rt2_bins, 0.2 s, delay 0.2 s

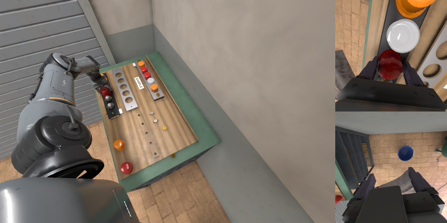R 363 -337 267, 0 0 -100, 0 -100 0, 94. L 150 831 53, 0 0 -100, 100 -5 0, 68. Base. Head 55 61. Camera 197 54 831, 27 40 -87, 82 -57 0

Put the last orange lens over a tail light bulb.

0 128 128 128 128 128 128 0 128 128 149 128 128 128 71 128 128 128 128 128
